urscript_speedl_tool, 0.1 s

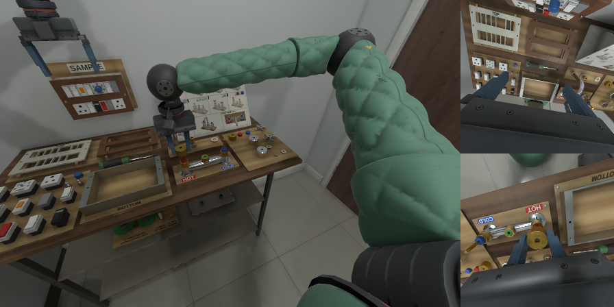R -161 334 443, 0 100 0, -92 1 -40, 38. L -470 117 545, 0 100 0, 92 0 39, 110. Base. Head -23 38. Camera 1293, 0 62 78, 100 0 0

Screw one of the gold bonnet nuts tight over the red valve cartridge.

speedl(in_tool([-0.001, -0.001, 0.019, 0.00, 0.00, 0.00]), a=5) # right
rq_move(194) # right
speedl(in_tool([0.000, 0.000, 0.000, 0.00, 0.00, 0.00]), a=5) # left
rq_move(0) # left
set_base([0.000, 0.000, 0.00])
set_head([0.00, 0.00])
